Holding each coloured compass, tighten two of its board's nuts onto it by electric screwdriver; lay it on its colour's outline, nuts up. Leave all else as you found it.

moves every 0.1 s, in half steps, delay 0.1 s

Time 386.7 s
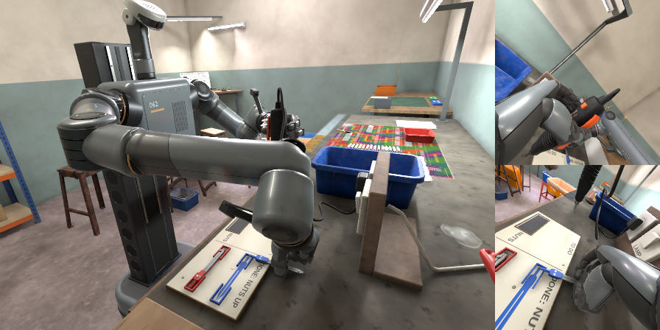C522 R512589341487599503556505582000t517534608i525554610m506545564r486543557e430526355 L516535397470502405405500530041t516482624i526425624m506425625r487461559e497573530

Rt502508497i499491494
hold
hold
hold
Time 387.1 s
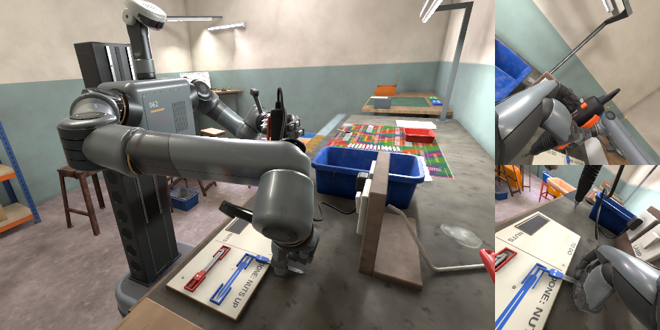C522 R512589341487599503556505583000t517534608i525554610m506545564r486543557e430526355 L516535397470502405405500530041t516482624i526425624m506425625r487461559e497573530

hold
hold
hold
hold
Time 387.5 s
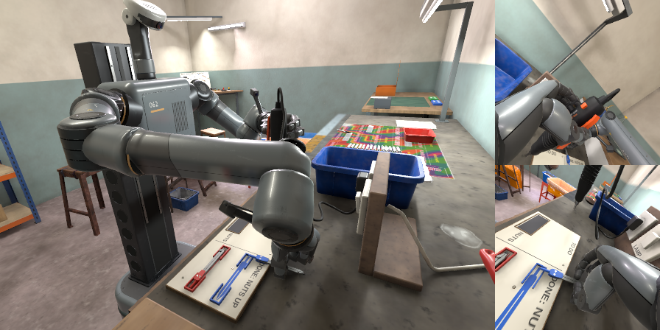C522 R512589341487599503556505583000t517534608i525554610m506545564r486543557e430526355 L516535397470502405405500530041t516482624i526425624m506425625r487461559e497573530

hold
hold
hold
hold
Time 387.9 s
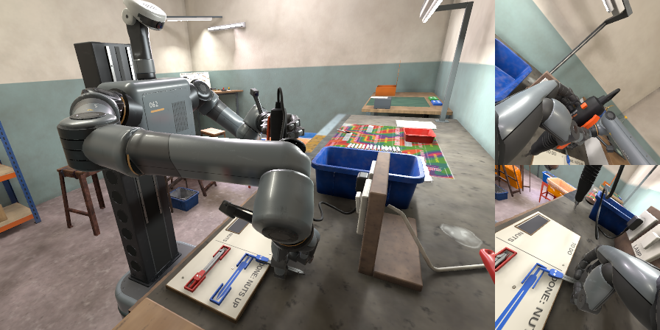C522 R512589341487599503556505583000t517534608i525554610m506545564r486543557e430526355 L516535397470502405405500530041t516482624i526425624m506425625r487461559e497573530

hold
hold
hold
hold
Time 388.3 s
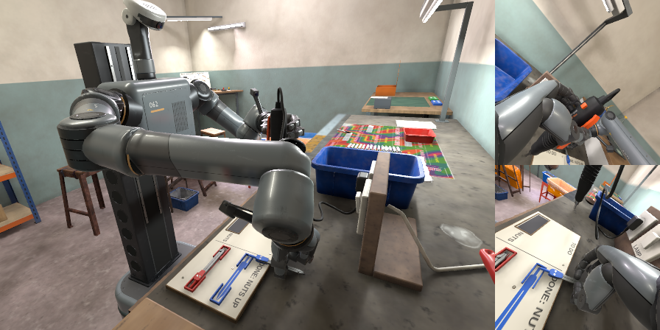C522 R512589341487599503556505583000t517534608i525554610m506545564r486543557e430526355 L516535397470502405405500530041t516482624i526425624m506425625r487461559e497573530

hold
hold
hold
hold
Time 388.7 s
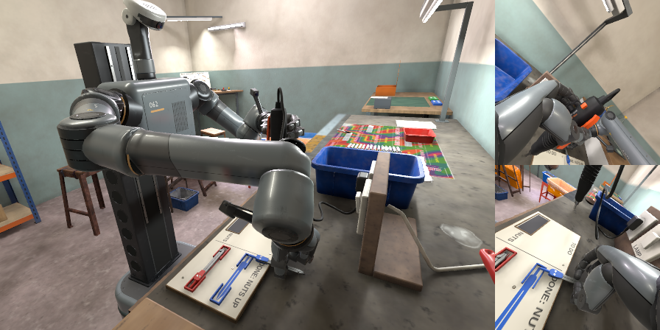C522 R512589341487599503556505583000t517534608i525554610m506545564r486543557e430526355 L516535397470502405405500530041t516482624i526425624m506425625r487461559e497573530

Rr500499501
hold
Rr500499500
Rr500498500
